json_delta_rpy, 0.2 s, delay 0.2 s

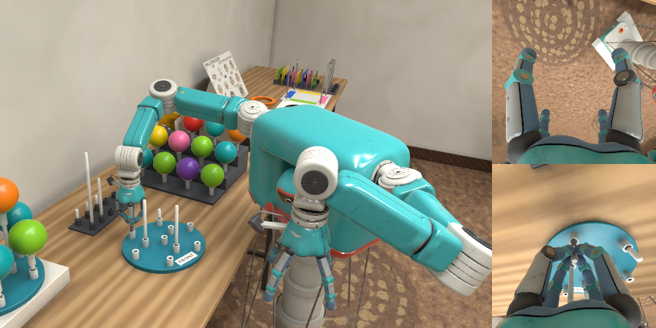R 434 -370 821, 0 1 -100, -89 46 0, 5, tips 0 -10 123, 10 0 124, 0 9 123, -8 0 123. L 439 331 1083, 0 0 -100, 0 -100 0, 126, tips 0 73 123, 73 0 123, 0 -73 123, -73 0 123. Base. Camera 934 735 1602, -59 -68 -43, -78 62 7

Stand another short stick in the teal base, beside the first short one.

{"right": {"position": {"x": -0.4, "y": -0.2, "z": -8.0}, "grip": 0.00}}
